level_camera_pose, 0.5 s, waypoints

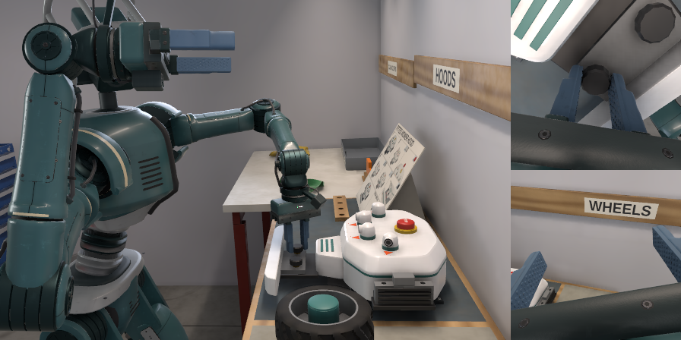R -41 6 642, 99 7 9, 10 -25 -96, 110. L 70 474 1111, -1 100 1, -93 0 -37, 28. Base. Camera 550, -2 24 97, 100 7 0
R490501411599507509510475404110 L518618528499600501407500463028 B500500500

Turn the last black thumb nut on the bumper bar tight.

L518618528499600500424499565000
